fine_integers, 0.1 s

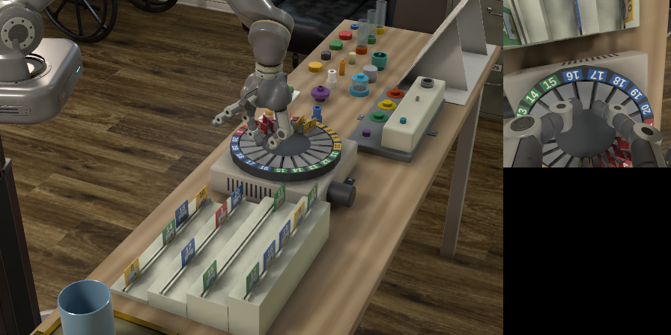R 596 70 153, -4 3 -100, -83 56 5, 11, tips 0 -18 176, 30 124 157, 0 16 178, -30 125 157. Base. Camera 678 -1537 1104, -6 84 -54, 100 7 0
59580,6975,15313,14663,-27534,-742,1130,0,-1837,17592,3034,12403,15732,0,1623,17805,-3034,12483,15691,0,0,0

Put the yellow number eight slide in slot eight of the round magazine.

56598,2706,14885,15001,-27351,-634,1190,0,-1882,17608,3034,12434,15704,0,1680,17856,-3034,12482,15711,-10,0,-1
